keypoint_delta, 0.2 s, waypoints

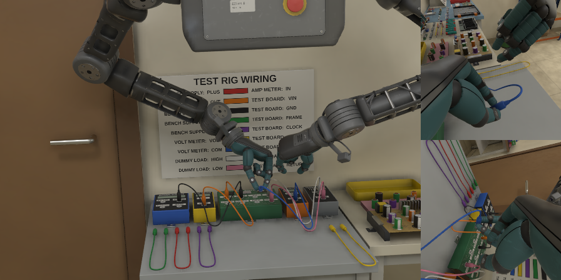R 189 422 1427, 1 75 66, -100 -4 7, 13, tips 15 27 124, 15 67 125, 7 43 74, -10 40 66. L 111 471 1464, 3 86 -50, -100 0 -5, 0, tips 15 -36 125, 16 -57 126, 7 -45 66, -10 -42 58. Base. Camera 610, -1 23 97, 100 4 0

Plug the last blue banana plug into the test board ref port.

R467510467494473527503475524t500500500i500500500m500500500r500500500 L500500500t501491497i501510497m500500500r500500500 B500500500
